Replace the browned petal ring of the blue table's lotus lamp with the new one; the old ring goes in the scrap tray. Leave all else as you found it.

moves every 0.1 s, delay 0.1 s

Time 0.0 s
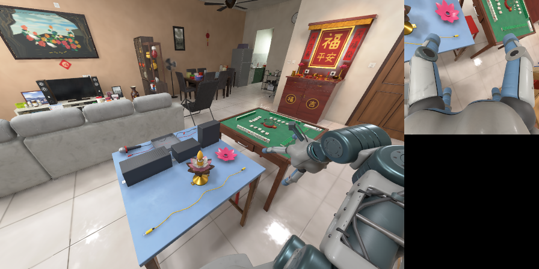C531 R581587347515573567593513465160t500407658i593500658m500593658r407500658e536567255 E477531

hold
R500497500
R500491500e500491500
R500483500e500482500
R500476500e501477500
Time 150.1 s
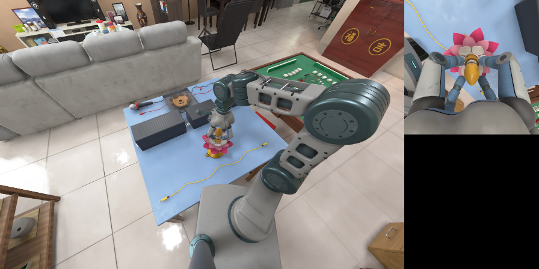C556 R517636342500600500568500573050t500466657i534500657m500535658r466500657e563546292 E508556

R500500500500444500500
R500500500500443500500
R500500500500443500500
R500500500500444500500
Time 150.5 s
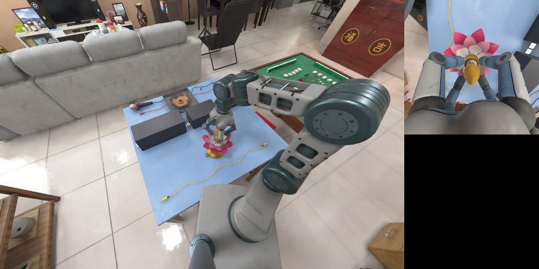C556 R517636342500600500491500600050t500466657i534500657m500535658r466500657e563546292 E508556

R500500500500444500500
R500500500500443500500
R500500500500443500500
R500500500500444500500
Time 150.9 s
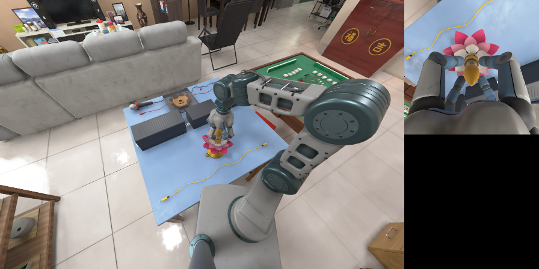C556 R517636342500600500420500560050t500466657i534500657m500535658r466500657e563546292 E508556

R500500500500444500500
R500499500500443500500
R500499500500443500500
R500500500501444500500
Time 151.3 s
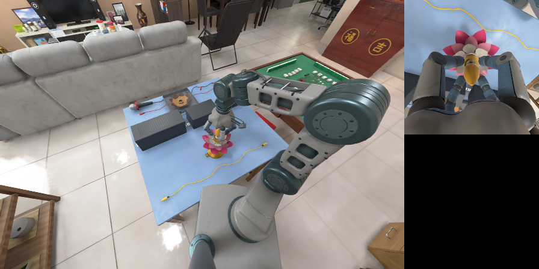C556 R517636342500600500402499481050t500466657i534500657m500535658r466500657e563546292 E508556

R500500500501444500500
R500500500500443500500
R500500500500443499500
R500500500500444500500
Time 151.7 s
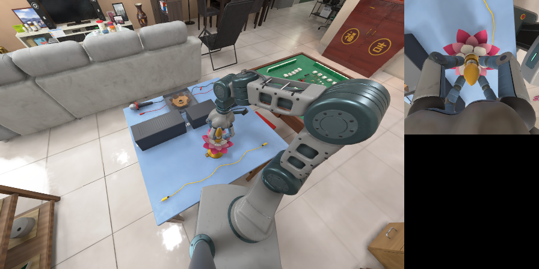C556 R517636342500600500448499415050t500466657i534500657m500535658r466500657e563546292 E508556

R500500500500444500500
R501500500501447500500
R500500500501466500500
hold
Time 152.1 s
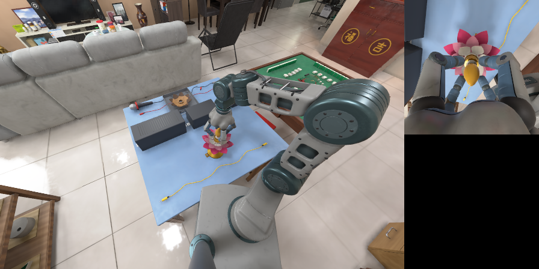C556 R517636342500600500522500403050t500466657i534500657m500535658r466500657e563547292 E508556

R500500500500498500500
hold
hold
hold
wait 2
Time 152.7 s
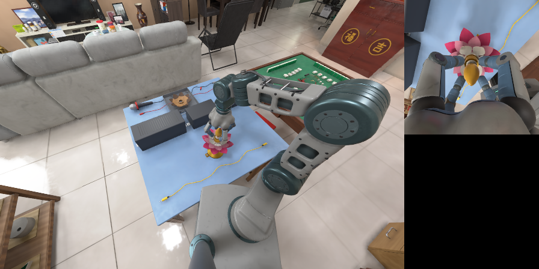C556 R517636342500600500527500404050t500466657i534500657m500535658r466500657e563546292 E508556

R500501500
hold
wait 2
R500500500500498500500t500512500i489500500m500488500r512500500
R500500500500497500500
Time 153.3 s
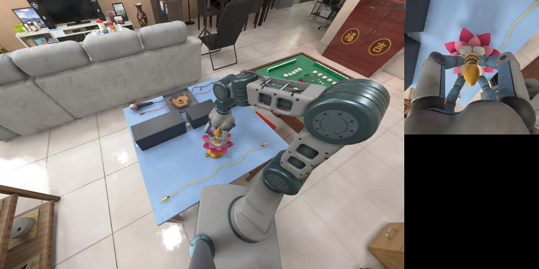C556 R517636342500600500527500404049t500466657i534500657m500534658r466500657e563547292 E508556

R500500500500498500500t500512500i488500500m500487500r512500500
R500499500500503500500t500501499i498500499m500497499r503500499
R500500500500522500500t500505497i492500496m500490495r510500495
R500500500500542500500t500510494i486500492m500484491r516500491
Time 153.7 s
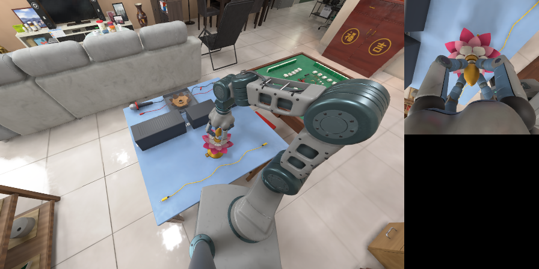C556 R517636342500600500524500403031t500475658i525500658m500525658r475500658e563547292 E508556

R500499500500552500500i485500493m500484492r516500492
R500499500500554500500t500511495i483500492m500482491r518500491
R500499500500554500500t500512494i482500491m500480490r520500490
R500499500500554500500t500513494i481500490m500479489r521500489
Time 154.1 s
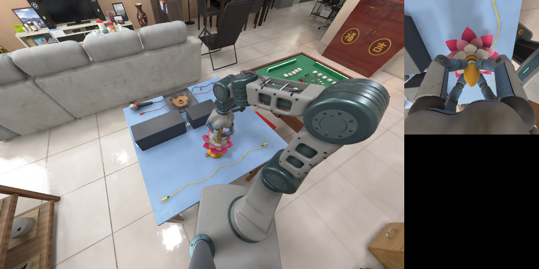C556 R517637342500600500452500413028t500476656i524500657m500524657r476500657e563546292 E508556

R500499500500554500500
R500498500500554500500
R500498500500554500500e503502500
R500499500500554500500
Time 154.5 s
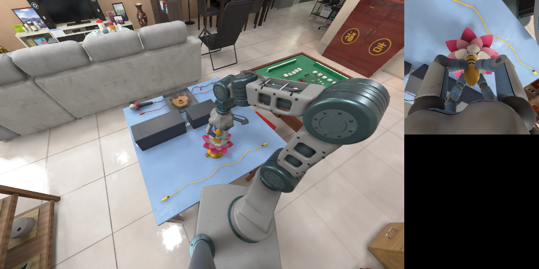C556 R517637342500600500404500473028t500477656i524500656m500524657r476500657e563546292 E508556

R500498500500554500500
R500499500500555500500
R500499500500555500500
R500498500500554500500
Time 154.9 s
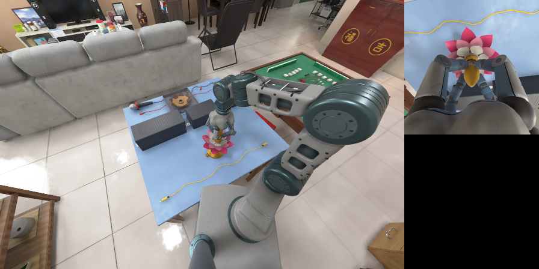C556 R517637342500600500414500551028t500477656i524500656m500524657r476500657e563547292 E508556

R500499500500554500500
R500499500500554500500
R500498500500554500500
R500498500500554500500
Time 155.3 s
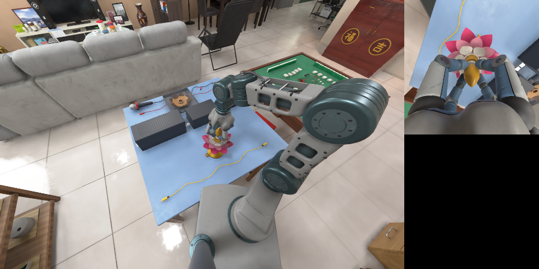C556 R517637342500600500476500597028t500477656i524500656m500524657r476500657e563546293 E508556

R500499500500554500500
R501499500500554500500
R501498500500554500500
R500499500501554500500
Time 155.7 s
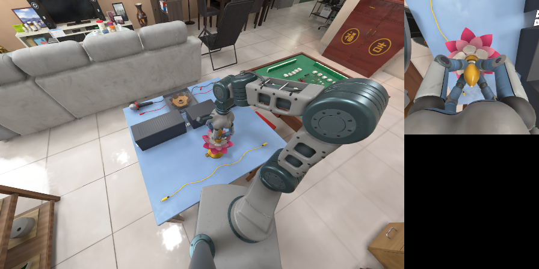C556 R517637342500600500552500585028t500477656i524500656m500524657r476500657e563546293 E508556

R500499500501555500500
R501499500500555500500
R501499500500554500500
R500499500500554500500t500510495i484499492m500483491r517499491e503501501
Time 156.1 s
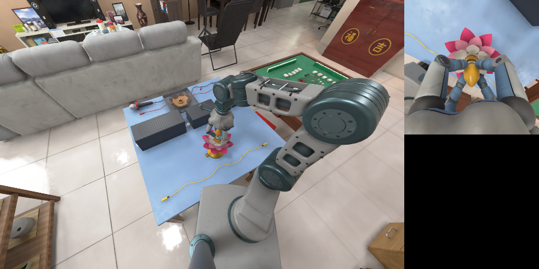C556 R517637342500600500598500522028t500477656i524500656m500524657r476500657e562546292 E508556

R500499500500555500500t500512495i482499491m500480490r519499490
R501498499500551500500i481499491m500479489r521499489
R500498500500533500500i481499491r520499490
Rt500513494i481499490r520499490
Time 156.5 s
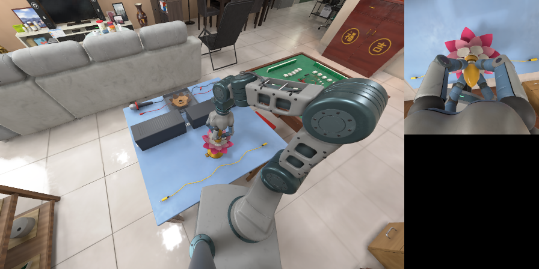C556 R517637342500600500587499451028t500477656i524500656m500524657r477500656e563546293 E508556

hold
R500498500500502500500
Ri481499491r520499490
Ri481499491r520499490
Ri481499490r520499490
Ri481499490m500480490r520499490
R500497500i481499490r520499490
R500496500i481498490r520498490
Ri481498490r520498490
Ri481498490r520498490
Ri481498490r520498490
Ri481498490r520498490
Rt500507497i490499495m500490495r510499495
R500495500t500499500i501500500m500499500r501500500
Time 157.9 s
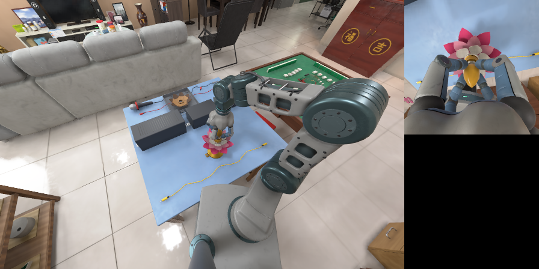C556 R517637342500600500585500448028t500476656i524500656m500524657r476500657e563546293 E508556

Rt500498500i502500500m500502500r498500500
Rt500496500i504500500m500504500r496500500
R501490499502499500500t500490500i510500500m500510499r490500499
R501479499506496501500t500476500i524500500m500525499r475500499
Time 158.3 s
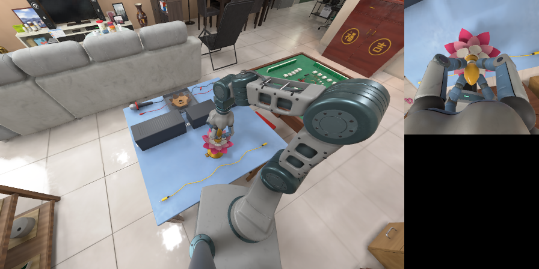C556 R517636342500600500585500447036t500473657i527500657m500528657r472500657e563546292 E508556

R504468499511495502500t500470501i532500501m500532500r468500500
R509461500515496502500t500466501i537500501m500537501r463500501
R519462503517497500500t500474500i528500500m500528500r472500500
R529469506518498497500
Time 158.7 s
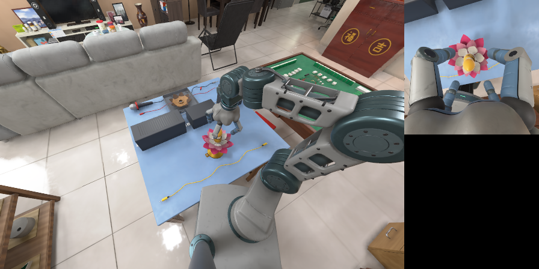C556 R520622343496598518588512453108t500436658i563500658m500563658r437500658e572546284 E508556

R538476508518498495500t500493499
R543481510519499494500
R546484511519500493500m500501500r499500500e531505486
R547485512519500493500
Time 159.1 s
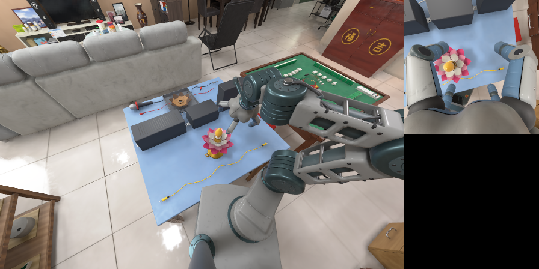C556 R536611347500590544589520460130t500426657i574500658m500574657r426500657e586549277 E508556

R542487510517499493500
R533490508513497492500
R521494505508497494500
R509497502504498497500
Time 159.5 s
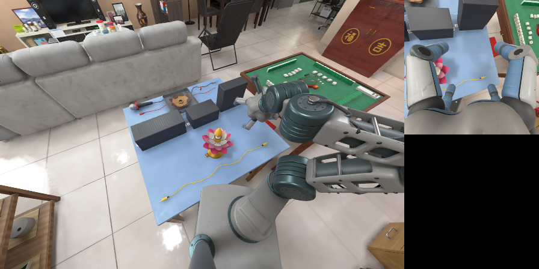C556 R552606352506578562592519467130t500425657i574500657m500575657r425500657e597551270 E508556

R502500501
hold
hold
hold
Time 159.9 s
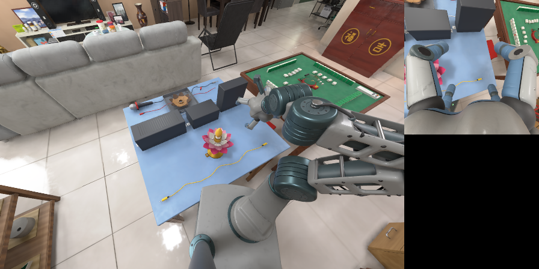C556 R553606353507576564593519468130t500425657i574500657m500575657r425500657e599552269 E508556

hold
R500501500
R500502500
hold
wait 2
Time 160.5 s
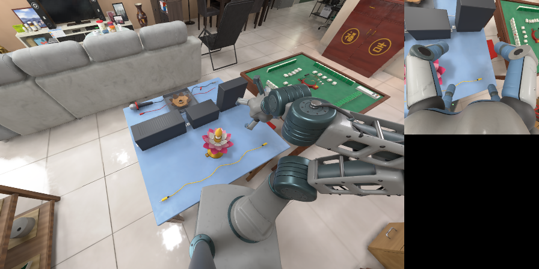C556 R553606352507576564593519468130t500425657i574500657m500575657r425500657e599552269 E508556

hold
hold
hold
hold
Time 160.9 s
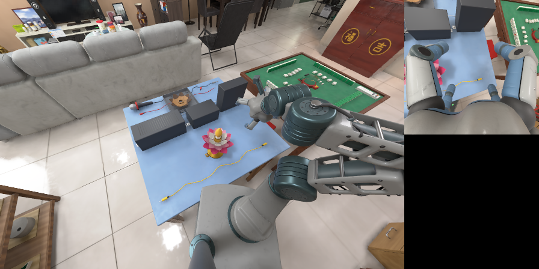C556 R553606352507577564593519468130t500425657i574500657m500575657r425500657e599552269 E508556

hold
hold
hold
hold
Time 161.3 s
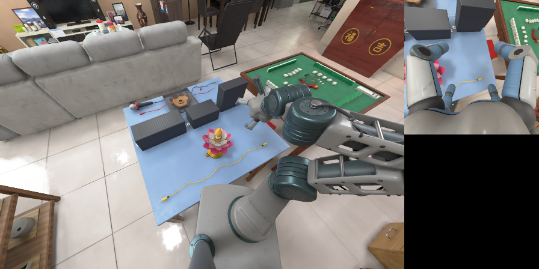C556 R553606352507577564593519468130t500425657i574500657m500575657r425500657e599552269 E508556

done
